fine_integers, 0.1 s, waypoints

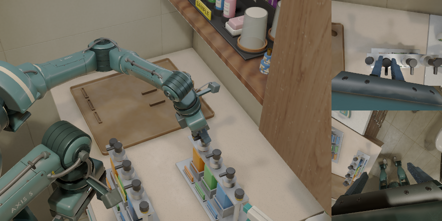R 414 -11 354, 0 0 -100, 0 -100 0, 110. L 496 454 174, 31 22 -93, 60 -80 2, 23. Base. Camera 750 -380 1063, -30 67 -67, 92 39 -2
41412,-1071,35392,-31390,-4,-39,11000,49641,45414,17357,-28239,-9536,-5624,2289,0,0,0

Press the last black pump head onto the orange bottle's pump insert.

41630,-912,35314,-31407,-2,0,11000,49641,45414,16357,-28262,-9450,-5446,1399,11,-4,4
